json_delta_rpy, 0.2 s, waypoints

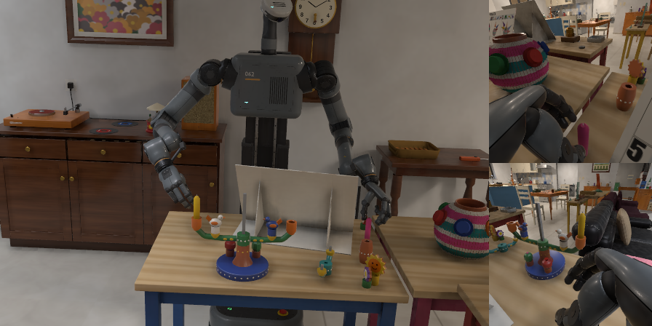R 520 -227 155, -8 57 -82, 99 16 1, 39, tips 17 19 124, 26 75 125, 6 75 125, -13 40 67. L 401 407 81, 43 -30 -85, -58 -82 0, 37, tips 17 -20 123, 26 -73 125, 6 -74 125, -13 -41 66. Base. Camera 2115 69 754, -96 -7 -28, -8 100 3

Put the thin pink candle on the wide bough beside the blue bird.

{"right": {"position": {"x": -0.1, "y": -0.1, "z": 0.0}, "thumb": {"thumb_x": 0.1, "thumb_y": 0.4, "thumb_z": 0.0}, "index": {"index_x": -0.1, "index_y": 0.0, "index_z": 0.0}, "middle": {"middle_x": 0.0, "middle_y": -0.8, "middle_z": -0.1}, "ring": {"ring_x": 0.2, "ring_y": -0.1, "ring_z": 0.7}}, "left": {"position": {"x": 10.4, "y": -7.5, "z": -13.3}, "grip": 0.32, "thumb": {"thumb_x": 0.5, "thumb_y": -6.8, "thumb_z": -0.9}, "index": {"index_x": 0.0, "index_y": 3.9, "index_z": -0.5}, "middle": {"middle_x": 0.0, "middle_y": 3.4, "middle_z": -0.9}, "ring": {"ring_x": -0.2, "ring_y": -0.1, "ring_z": -0.5}}}
